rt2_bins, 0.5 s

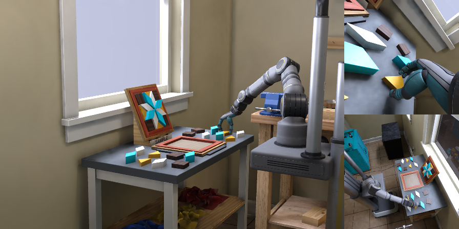R 499 -333 22, 0 0 -100, 98 -19 0, 44, tips 13 11 105, 18 68 106, 4 67 106. Base. Camera -437 1891 527, 49 -86 -17, -87 -49 1

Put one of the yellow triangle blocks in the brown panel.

0 128 128 128 128 128 128 153 128 133 128 128 123 128 128 122 128 128 128 128
